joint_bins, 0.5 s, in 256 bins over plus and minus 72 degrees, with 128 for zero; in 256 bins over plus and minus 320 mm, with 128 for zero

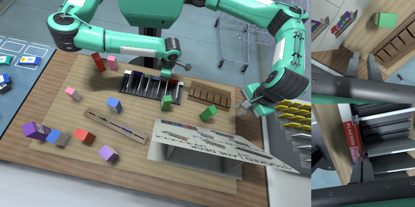R joints 97 5 -100 103 -85 80 17, 446 98 75, 0 0 -100, 99 -16 0, 2. L joints 101 53 -92 82 95 -98 137, 655 396 196, 0 0 -100, -95 -30 0, 18. Torso joints 594. Base. Camera 876 19 728, -39 5 -92, -3 100 7

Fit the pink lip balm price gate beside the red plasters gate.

128 128 128 128 128 128 128 48 128 128 128 128 128 128 128 41 128 128 128 128
